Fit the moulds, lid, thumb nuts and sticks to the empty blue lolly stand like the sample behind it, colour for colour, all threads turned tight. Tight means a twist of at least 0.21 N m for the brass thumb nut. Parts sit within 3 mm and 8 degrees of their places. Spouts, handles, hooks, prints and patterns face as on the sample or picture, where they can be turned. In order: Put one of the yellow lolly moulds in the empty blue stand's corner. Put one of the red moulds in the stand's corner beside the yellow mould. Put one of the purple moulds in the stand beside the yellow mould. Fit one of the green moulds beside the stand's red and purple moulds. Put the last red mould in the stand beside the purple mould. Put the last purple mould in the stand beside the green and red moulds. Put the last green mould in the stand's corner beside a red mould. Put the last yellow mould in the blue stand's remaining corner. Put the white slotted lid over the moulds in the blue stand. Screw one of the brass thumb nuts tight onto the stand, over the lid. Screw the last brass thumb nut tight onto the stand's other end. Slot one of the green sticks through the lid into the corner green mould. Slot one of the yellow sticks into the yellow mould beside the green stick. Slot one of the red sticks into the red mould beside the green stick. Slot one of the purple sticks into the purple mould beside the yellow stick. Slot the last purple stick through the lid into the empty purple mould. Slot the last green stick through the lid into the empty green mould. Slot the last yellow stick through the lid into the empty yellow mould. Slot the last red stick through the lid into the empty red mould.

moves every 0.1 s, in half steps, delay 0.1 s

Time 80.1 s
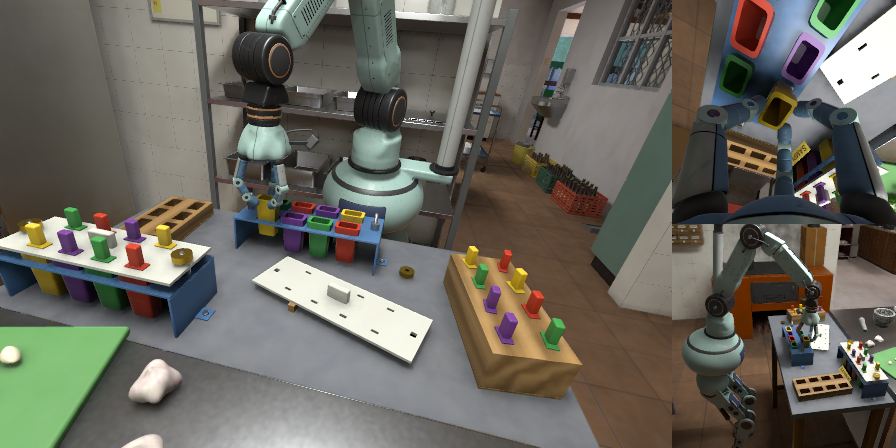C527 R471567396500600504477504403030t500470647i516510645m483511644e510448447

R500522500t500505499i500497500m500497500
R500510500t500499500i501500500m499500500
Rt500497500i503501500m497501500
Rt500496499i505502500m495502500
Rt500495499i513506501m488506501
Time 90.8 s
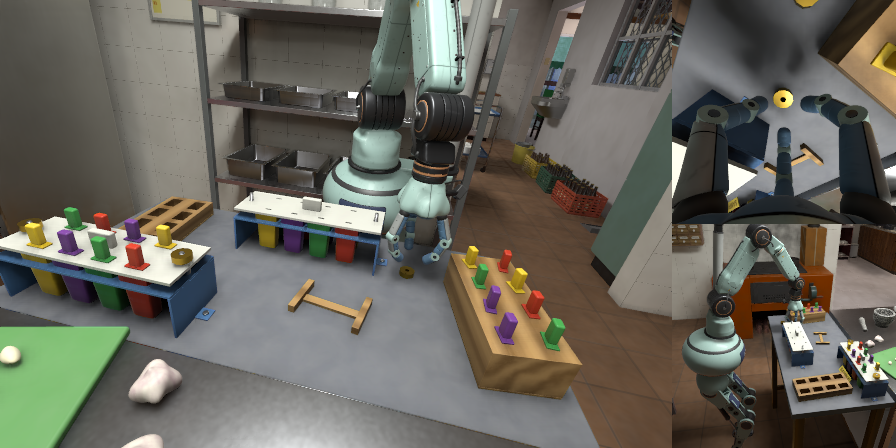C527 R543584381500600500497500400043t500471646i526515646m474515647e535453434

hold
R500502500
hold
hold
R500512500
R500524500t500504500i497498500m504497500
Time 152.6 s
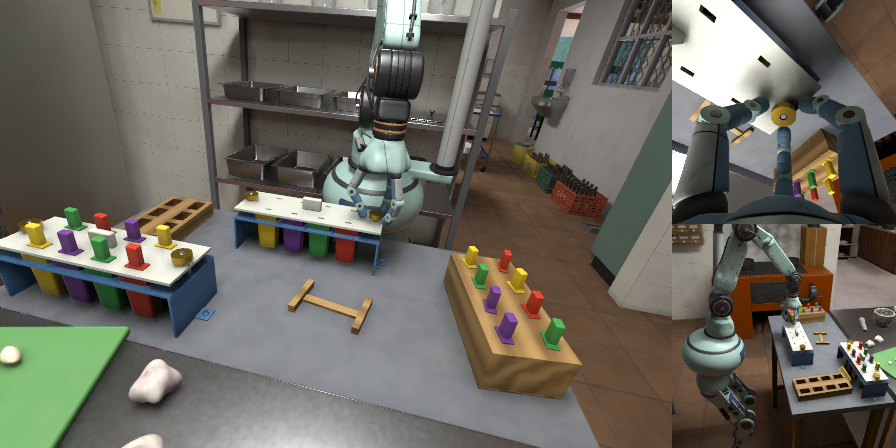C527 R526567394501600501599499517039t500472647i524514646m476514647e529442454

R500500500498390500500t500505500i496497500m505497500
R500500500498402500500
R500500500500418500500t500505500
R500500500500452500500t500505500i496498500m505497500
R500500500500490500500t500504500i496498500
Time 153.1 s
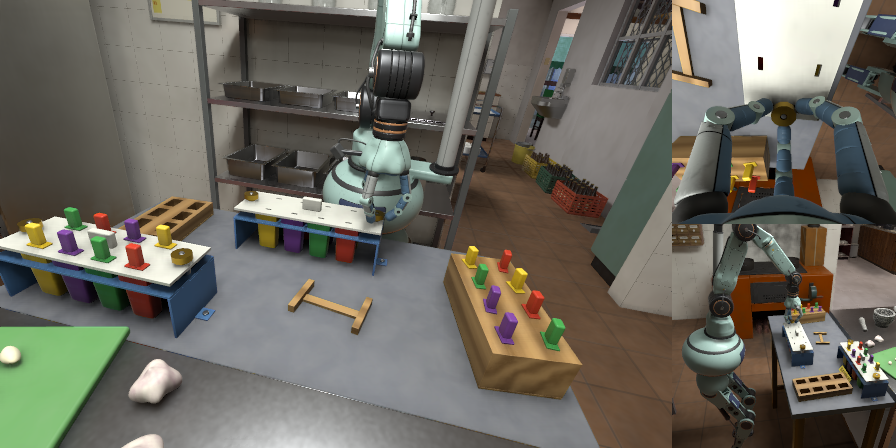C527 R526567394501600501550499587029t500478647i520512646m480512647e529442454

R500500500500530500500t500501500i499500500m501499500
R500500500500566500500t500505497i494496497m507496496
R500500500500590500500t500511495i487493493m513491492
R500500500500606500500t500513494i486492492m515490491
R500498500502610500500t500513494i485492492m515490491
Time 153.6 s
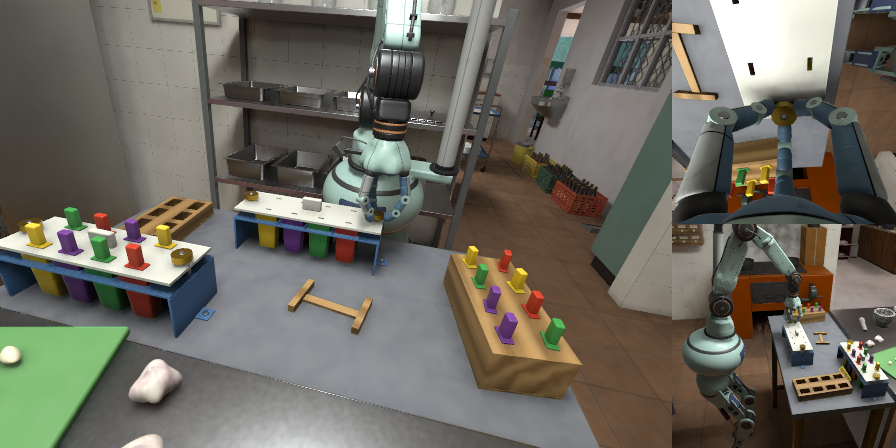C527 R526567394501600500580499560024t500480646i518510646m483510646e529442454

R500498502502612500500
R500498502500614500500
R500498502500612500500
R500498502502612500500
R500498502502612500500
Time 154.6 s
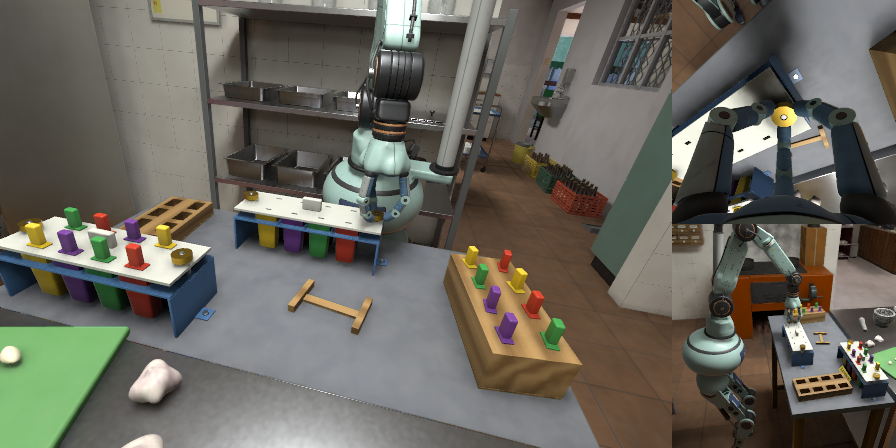C527 R526568394500600501514501401023t500480646i517510645m483510646e529442454

R502498502500612498500
R502498500502614500500
R502498500502614500500i486490492m515489491
R502498500500610500500
R502498500500612500500
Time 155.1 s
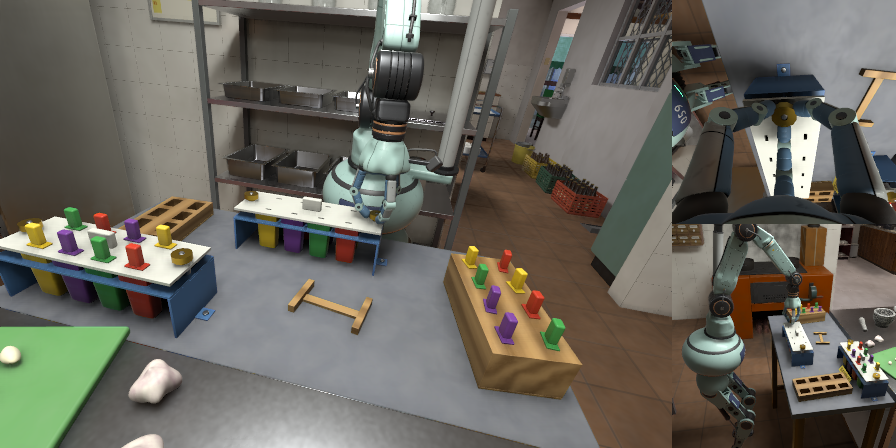C527 R526568394501600501415501447023t500481646i517510645m483510646e529442454

R502498500500612500500
R502498500500612500500
R502498500500612500500
R502498498500612500500
R502498498500612500500
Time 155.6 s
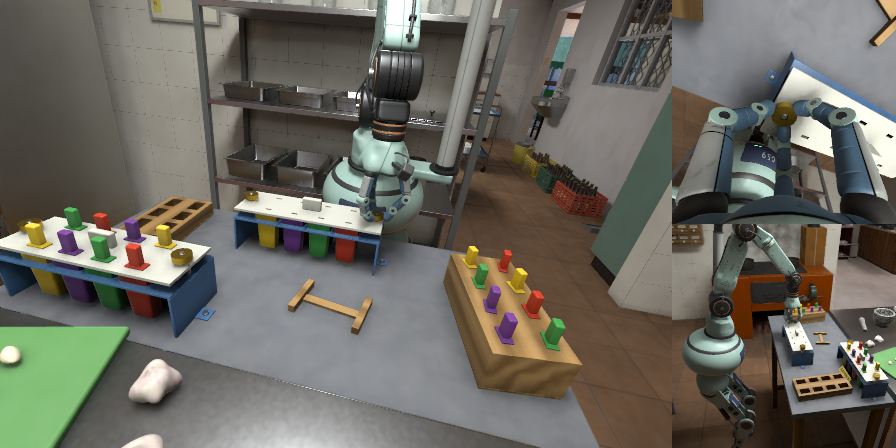C527 R526568394501600501411500546023t500480646i517510645m483510646e529442454

R502498500500608500500t500509496i489493495m512492494
R500498500500598500500t500503498i496498498m504497498
R500498498500584500500t500499500i501500500m499500500
R500498498500548500500t500497500i502502500m497501500
Rt500495500i504502500m496502500
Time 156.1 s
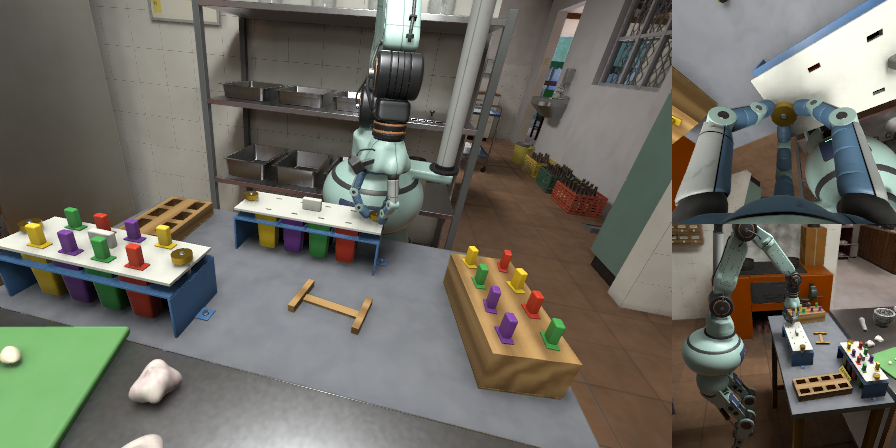C527 R526568394501600500474500597025t500479646i518510646m482510646e529442454

R500500500500502500500t500494500i505503500m495503500
hold
R500500502500494500500
R500500500500466500500
R500500500500436500500
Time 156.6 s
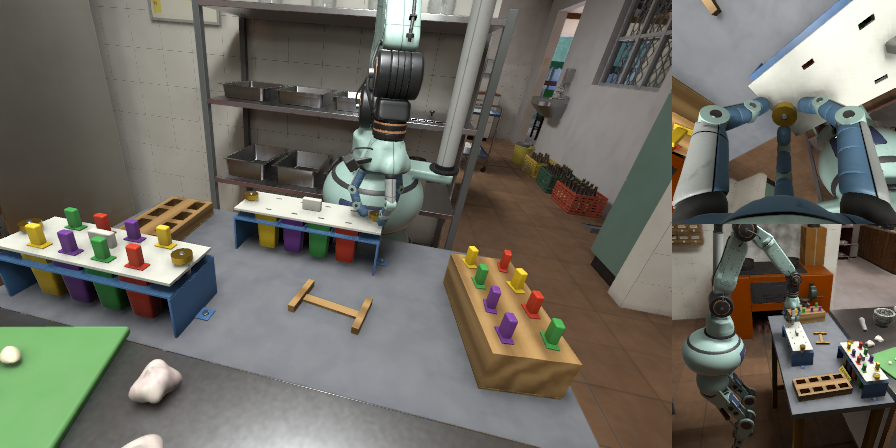C527 R526567394501600500480500598038t500473646i524514646m477513646e529442454

R500500500500410500500
R500500500500394500500t500500501
R500500500500390500500i500500501
R500500500498388500500
R500500500498388500500
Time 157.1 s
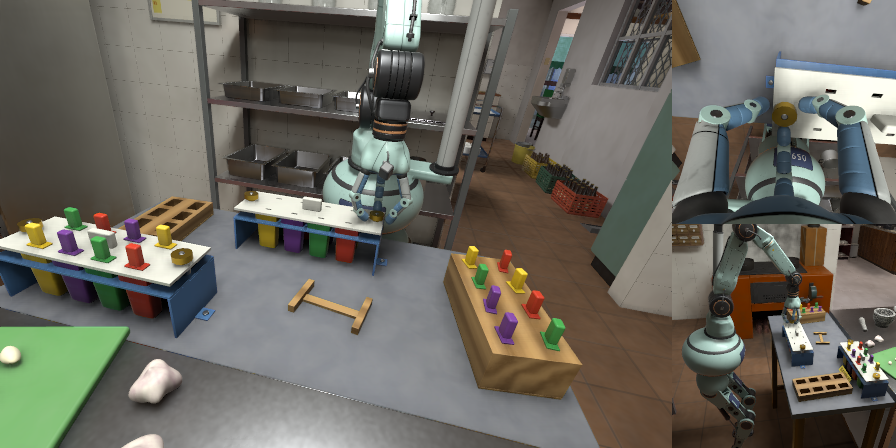C527 R526567394501600501410500543039t500473647i524514647m477513646e529442454

R500500500500386500500
R500500500500388500500
R500500500500388500500
R500500500500388500500
R500500500500388500500
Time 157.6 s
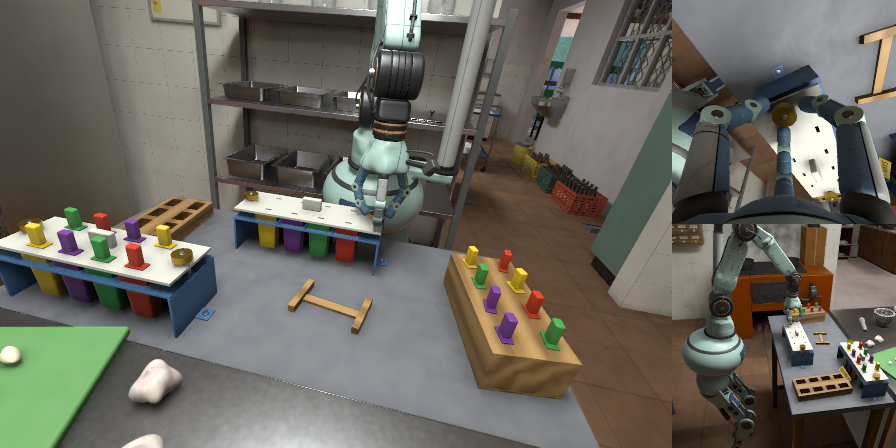C527 R526567394501600501418501443039t500473647i524514647m477513646e529442454

R500500500500388500500
R500500500500386500500
R500500500500388500500
R500500500500388500500
R500500500500388498500
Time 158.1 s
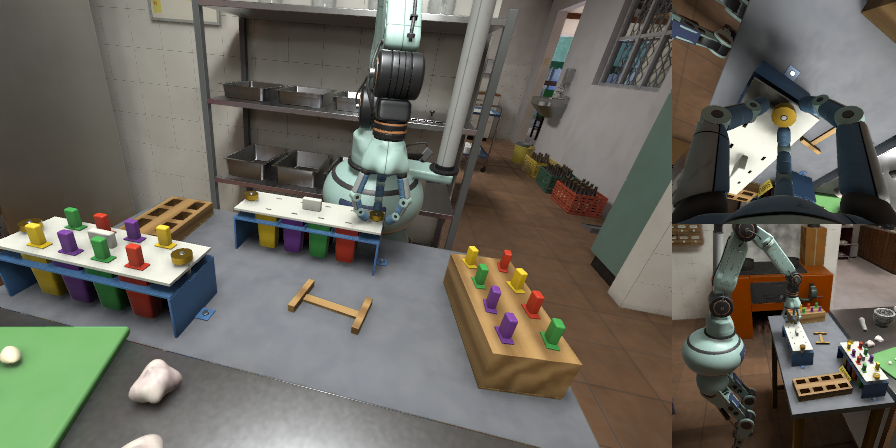C527 R526567394500600501508501400039t500473647i524514647m477513646e529442454

R500500500500390498500
R500500500498390500500
R500500500498388500500
R500500500498386500500
R500500500500390500500
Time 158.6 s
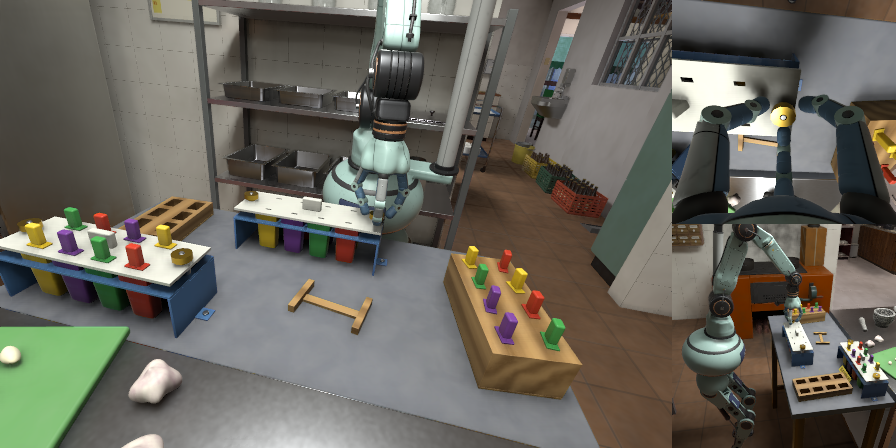C527 R526568394501600501585499447039t500473647i524514647m477513646e529442454

R500500500500390500500
R500500500498388500500
R500500500498388500500
R500500500500390500500t500506500i495497500m504498501
R500500500500400500500
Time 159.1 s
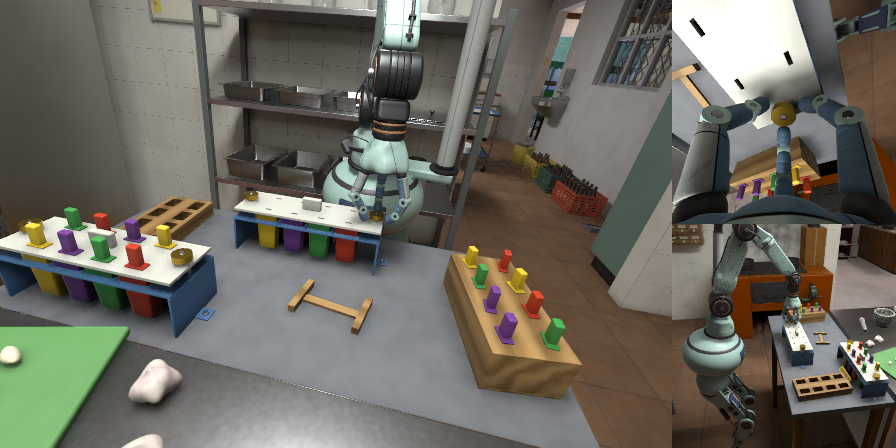C527 R526568394501600501584499555038t500473647i524514647m477513646e529442454

R500500500498416500500t500506499i495497499m504498500
R500500500498452500500t500505500i495497500m505497500
R500500500500490500500t500504498i495497498m505497498
R500500500500532500500t500508496i490494495m510494495
R500500500500566500500t500513494i484491491m515491491
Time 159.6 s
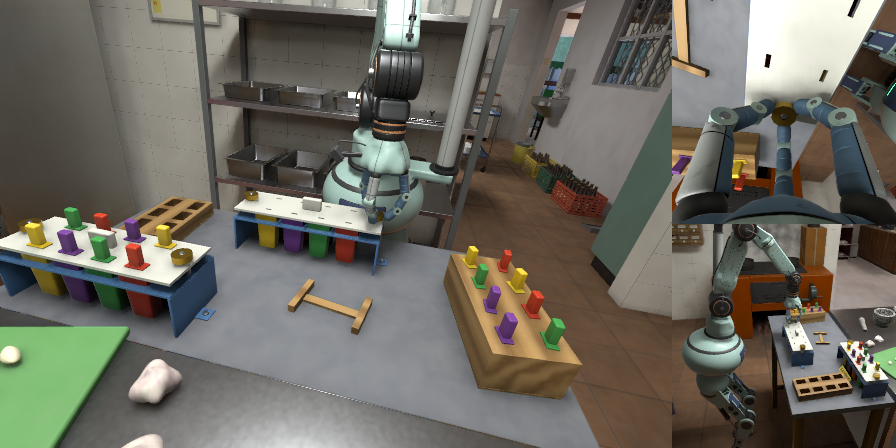C527 R526568394501600501551499586025t500479647i518510647m482511647e529442454

R500500500502590500500t500513494i484491491m515491491
R500498500502604500500
R500498502500610500500
R500498502500612500500
R500498502502612500500
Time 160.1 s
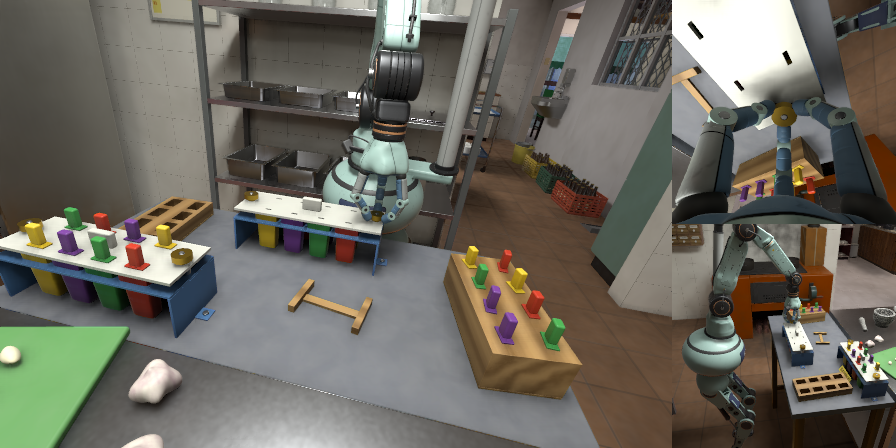C527 R526568394501600500599499513023t500480646i517509646m483509645e529442454

R500498502502612500500
R500498502502614500500
R502498502500610500500
R502498502500614500500
R502498502500612500500
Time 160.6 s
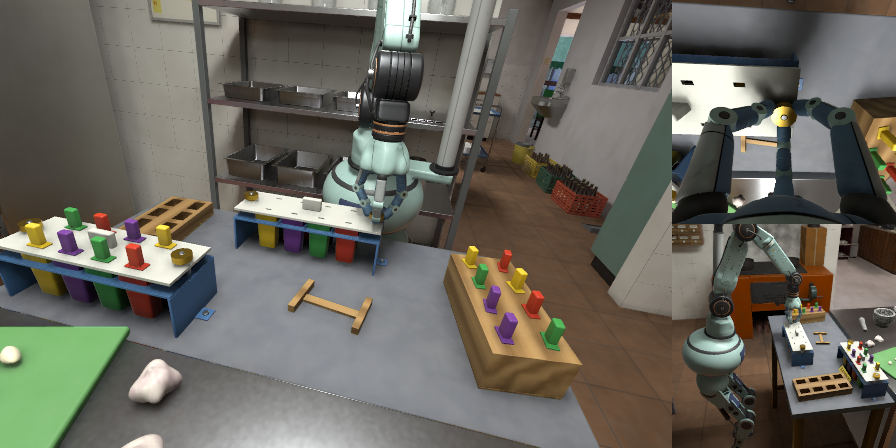C527 R526568394501600500562500421023t500480646i517509646m483509645e529442454

R502498502502612500500
R502498502502612500500
R502498500500612500500
R502498500500612500500
R502498500500612500500
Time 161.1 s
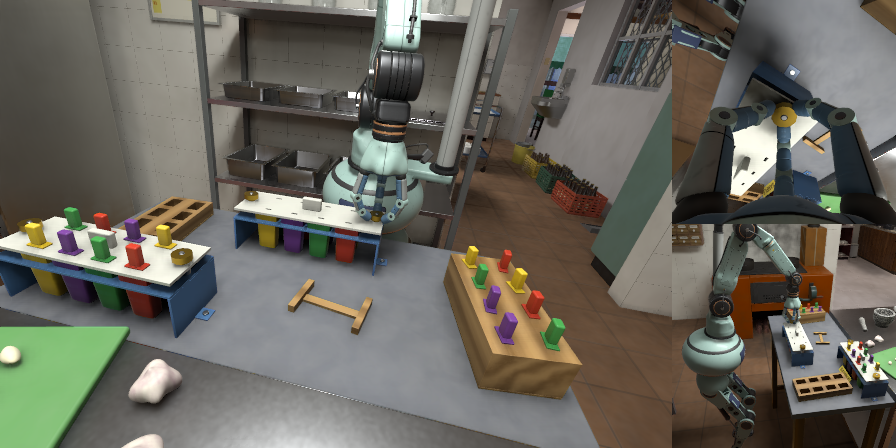C527 R526568394500600501463501407023t500480646i517510646m483510646e529442453

R502498500500612500500
R502498500500612500500
R502498500500614500500
R502498500500612500500
R502498500500612500500
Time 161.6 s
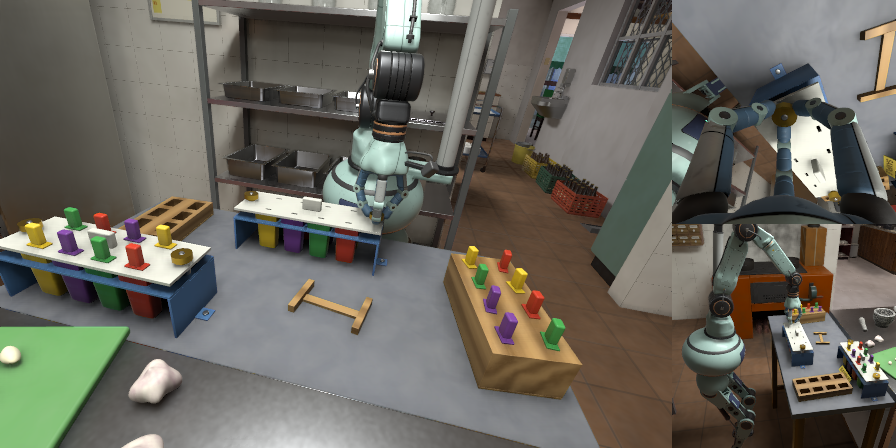C527 R526568394501600501401501485023t500481646i517510646m483510646e529442453

R500498500500612500500
R500498500500612500500
R500498500500614500500
R500498500500610500500t500509496i488492494m510494495
R500498500500600500500t500503499i496497498m504498499
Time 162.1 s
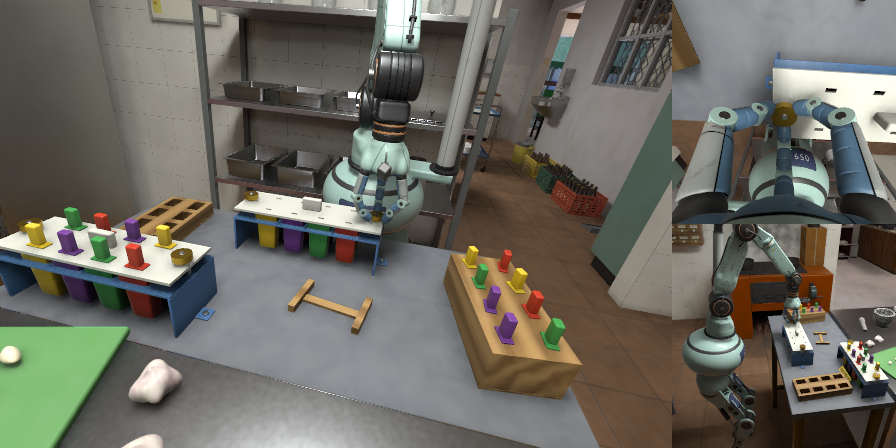C527 R526568394501600501437500578023t500481646i517510646m483510645e529442453

R500498500500582500500t500499500i501501500m499501500
R500498500500548500500t500497500i502502500m497501500
Rt500495500i504503500m496502500
R500500500t500494500i505503500m495503500
hold
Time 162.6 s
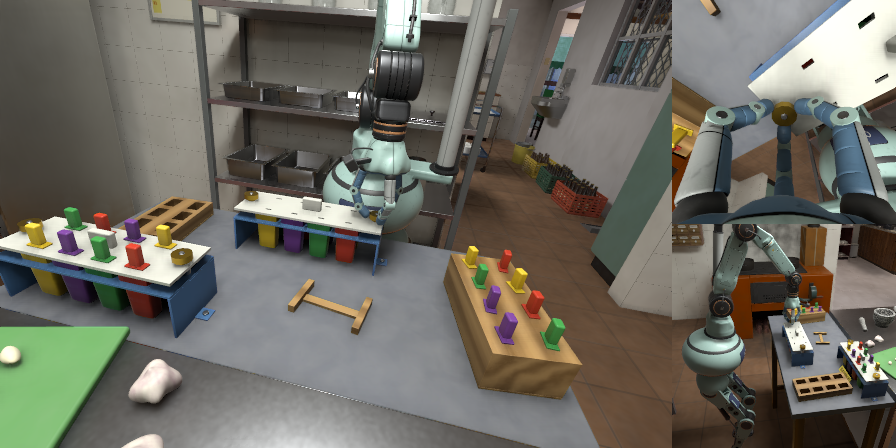C527 R526568394501600500482500598030t500477646i520511646m481511646e529442454

R500500500500496500500t500498500
R500500500500478500500i501501500
R500500500500454500500
R500500500500424500500
R500500500500404500500
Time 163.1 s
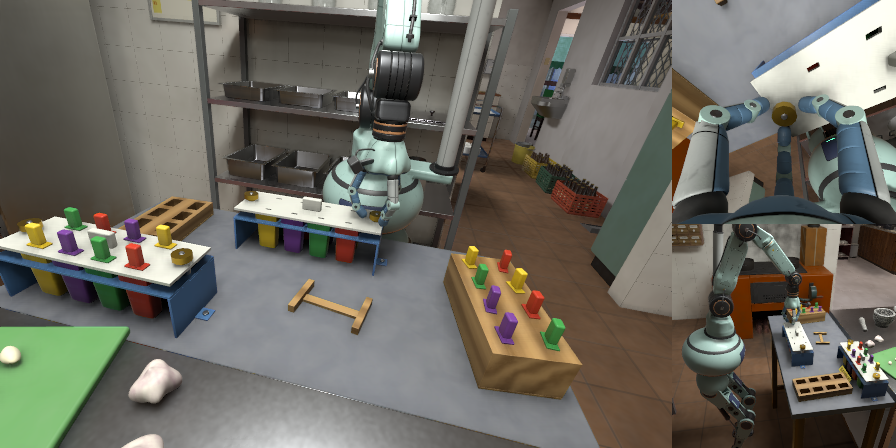C527 R526568394501600500459500591039t500473646i524514646m477514646e529442454

R500500500500392500500
R500500500500390500500
R500500500500390500500
R500500500498390500500
R500500500498390500500
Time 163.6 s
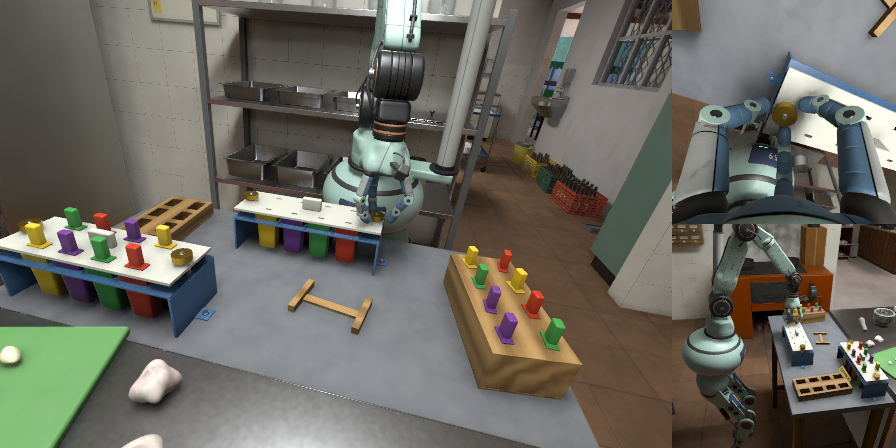C527 R526568394501600501403500526039t500473646i524514646m477514646e529442453

R500500500500392500500
R500500500500390500500
R500500500500390500500
R500500500500392500500
R500500500500392500500
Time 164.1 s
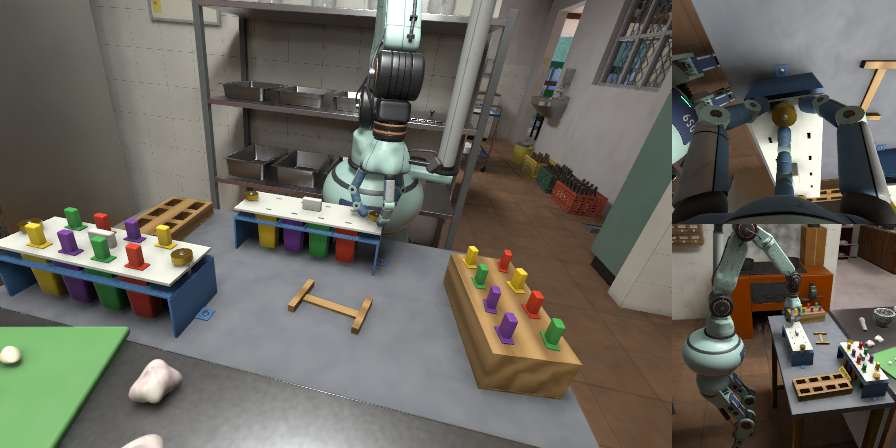C527 R526568394501600501428501431039t500473646i524514646m477514646e529442454

R500500500500392500500
R500500500500392500500
R500500500500392500500
R500500500500390500500
R500500500500392500500
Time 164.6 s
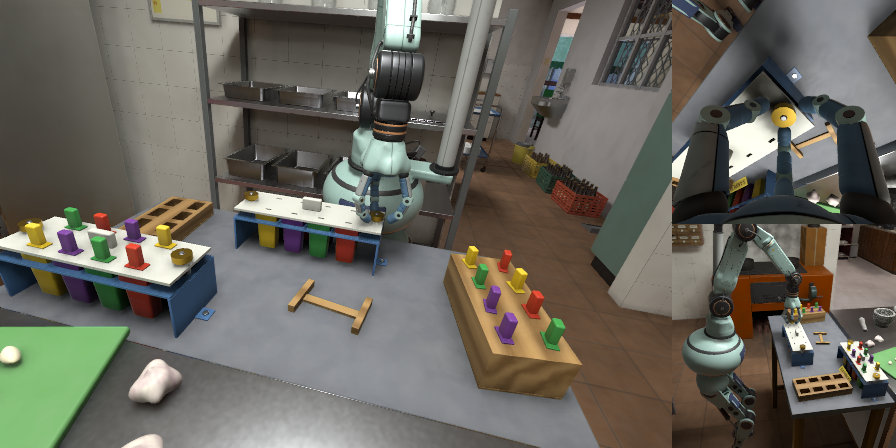C527 R526568394501600501520501402039t500473646i524514646m477514646e529442454

R500500500500392500500
R500500500498390500500
R500500500498390500500
R500500500500392500500
R500500500500394500500t500504500i496498500m503498500
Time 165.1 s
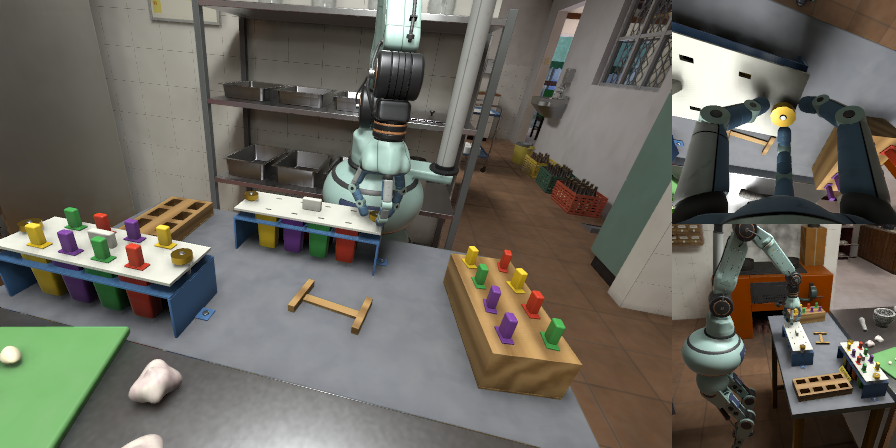C527 R526568394501600500594499465039t500473646i524514646m477514646e529442454

R500500500500414500500
R500500500500438500500t500504500i496498500
R500500500500466500500t500504500i496498500m503498500
Rt500504500i496498500
Rt500504500i496498500m503498501
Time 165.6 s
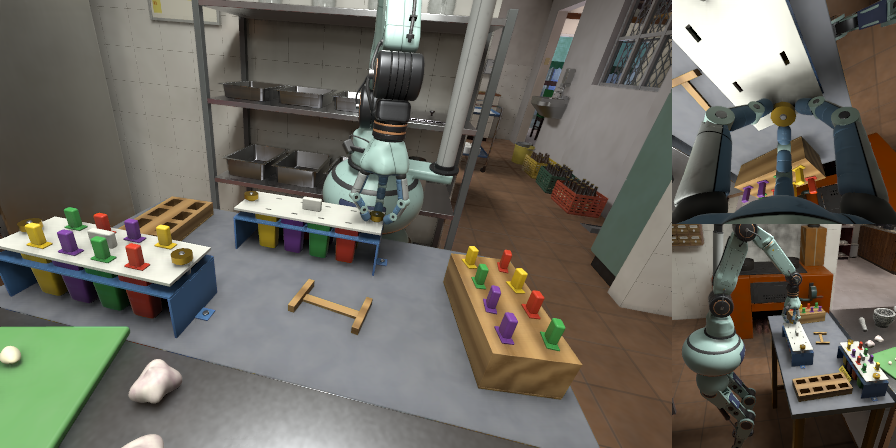C527 R526568394501600501594499533029t500478647i519511646m480512646e529442453

Rt500499500i496498500m503498501
Rt500501500i499499500m500499500
Rt500509496i491494495m509495495
R500500500500504500500t500516493i483490490m517490490
R500500500500530500500t500520490i478487486m522488486
R500500500500558500500m521488487
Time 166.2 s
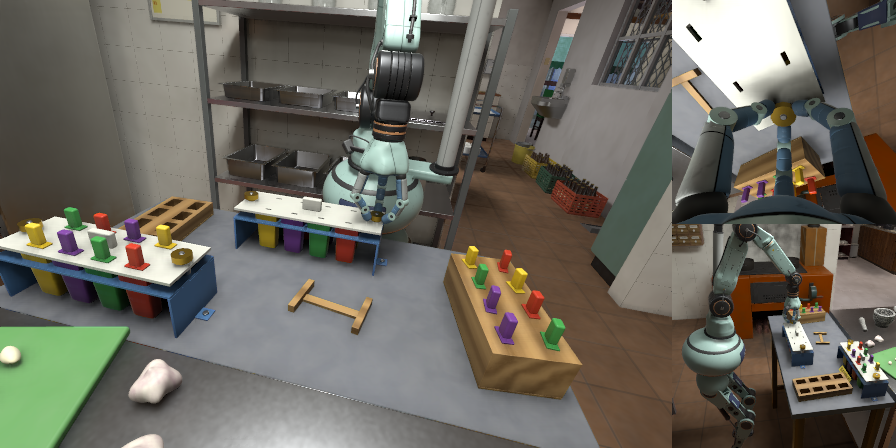C527 R526568394501600501596499530023t500480646i516509646m483510646e529442453

R500500500500582500500t500518491m520488488
R500498500500594500500
R500498500500600500500
R500498500502604500500
R500498502502604500500
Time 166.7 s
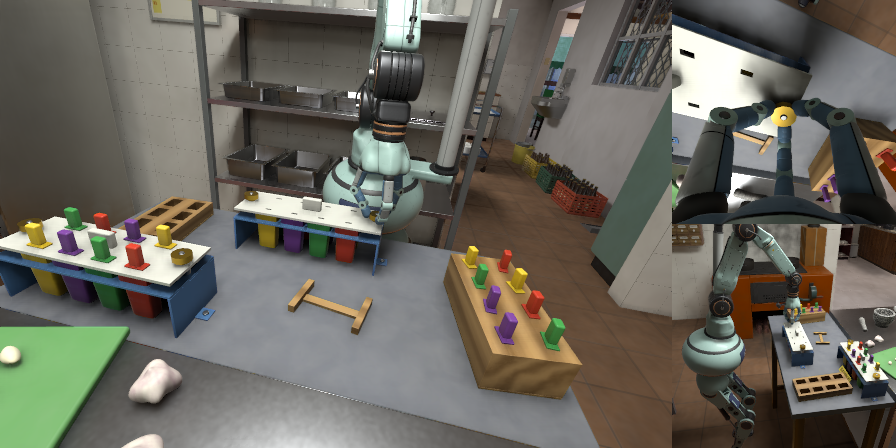C527 R526568394501600501587500451023t500480646i516509646m483510646e529442453

R500500502500602500500
R500498502500600500500
R500498502500600500500
R502500500500604500500
R502498500500600500500
